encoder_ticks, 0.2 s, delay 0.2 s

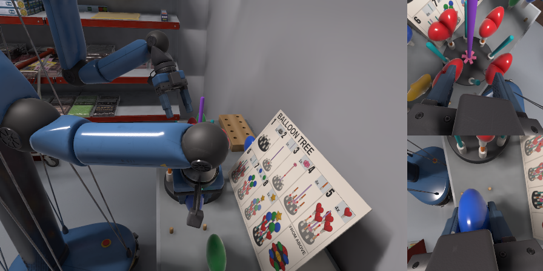R joints 3 28 72 24 -108 -106, 572 -152 197, -14 39 -91, 95 32 0, 43. L joints 1 -6 126 24 -92 -37, 465 133 260, 43 -39 -81, -68 -74 0, 63. Torso joints 837. Base. Camera 644 -562 622, -12 84 -53, 98 17 6
2079,2370,2865,2322,817,847,43,2060,1974,3483,2318,1000,1631,63,837,0,0,2048

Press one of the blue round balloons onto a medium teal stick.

1982,2427,2889,2345,784,975,36,2262,2042,3361,2397,892,1357,63,837,0,0,2048
